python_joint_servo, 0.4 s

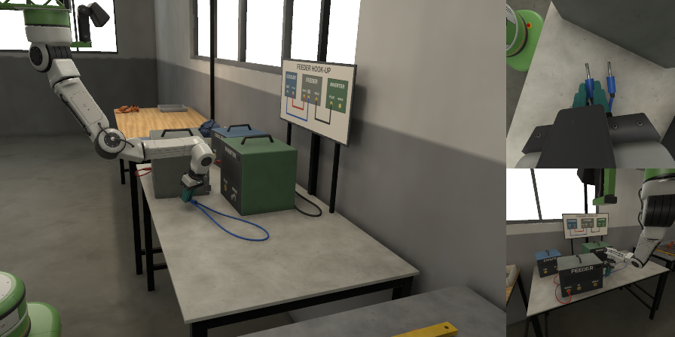R joints -132 -34 117 72 54 -99 -110, 787 -76 37, -24 37 -90, 85 53 0, 14. Torso joints 601. Base. Camera 492 -1631 655, 34 89 -29, 94 -35 3
arm.servo_j([-2.306, -0.591, 2.041, 1.257, 0.947, -1.722, -1.927])
arm.gripper.move(0.014)
torso.move(0.601)
base.move(0.000, 0.000, 0.000)

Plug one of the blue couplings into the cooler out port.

arm.servo_j([-2.225, -0.593, 1.995, 1.389, 0.982, -1.759, -1.786])
arm.gripper.move(0.000)
